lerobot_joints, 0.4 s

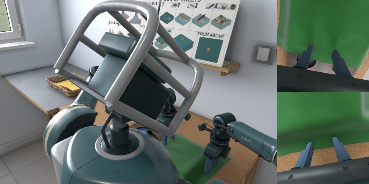R joints 88 22 -92 91 -90 83 -20, 471 -38 29, 1 9 -100, 100 -2 0, 47. L joints 108 40 -116 98 -74 71 -38, 477 172 46, 0 -9 -100, -100 0 0, 47. Torso joints 264. Base. Camera -216 -276 631, 67 62 -40, 68 -73 1
{"right_j1.pos": 88.3, "right_j2.pos": 22.5, "right_j3.pos": -91.8, "right_j4.pos": 91.5, "right_j5.pos": -90.1, "right_j6.pos": 82.7, "right_j7.pos": -19.7, "right_grip.pos": 43, "left_j1.pos": 108.1, "left_j2.pos": 39.9, "left_j3.pos": -115.6, "left_j4.pos": 98.3, "left_j5.pos": -74.4, "left_j6.pos": 70.6, "left_j7.pos": -37.7, "left_grip.pos": 43, "t1.pos": 263.8, "forward.pos": 0.0, "left.pos": 0.0, "turn_left.pos": 0.0}

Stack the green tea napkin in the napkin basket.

{"right_j1.pos": 88.0, "right_j2.pos": 22.4, "right_j3.pos": -92.0, "right_j4.pos": 91.3, "right_j5.pos": -90.4, "right_j6.pos": 82.4, "right_j7.pos": -19.8, "right_grip.pos": 43, "left_j1.pos": 107.8, "left_j2.pos": 40.0, "left_j3.pos": -115.7, "left_j4.pos": 98.3, "left_j5.pos": -74.6, "left_j6.pos": 70.4, "left_j7.pos": -37.7, "left_grip.pos": 43, "t1.pos": 263.7, "forward.pos": 0.1, "left.pos": -0.1, "turn_left.pos": 0.0}
